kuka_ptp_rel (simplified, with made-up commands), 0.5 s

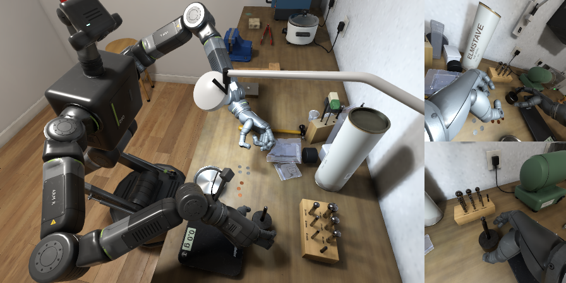R joints 75 62 -62 102 -134 58 -81, 638 -307 44, 43 49 -76, 75 -66 0, 76, tips 15 1 125, 24 92 125, 6 92 126, -10 40 66, -21 39 59. L joints 128 12 -135 91 146 15 56, 604 -119 123, -1 -91 -41, -100 1 0, 16, tips 17 -25 107, 17 -68 108, 6 -43 74, -10 -40 66, -21 -39 59. Torso joints 189. Camera 588 -556 658, -17 64 -75, 98 21 -5

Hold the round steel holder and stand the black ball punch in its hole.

R: PTP_REL {A1 -2.51, A2 13.97, A3 4.43, A4 11.80, A5 5.65, A6 -5.52, A7 4.43}
R: GRIP(76.7)
L: PTP_REL {A1 -0.14, A2 0.09, A3 0.09, A4 -0.12, A5 -0.13, A6 -0.11, A7 0.01}
L: GRIP(15.6)
